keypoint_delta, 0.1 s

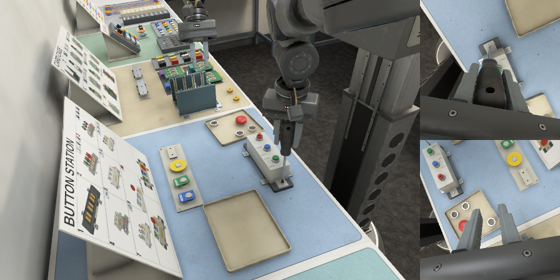R -57 381 843, 3 83 -55, -100 0 -6, 24. L 146 453 550, 0 100 0, -94 0 35, 33. Base. Camera 617, -5 62 78, 100 8 0

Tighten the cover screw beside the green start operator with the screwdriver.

R500500500 L499502501537500497464500503 B500500500
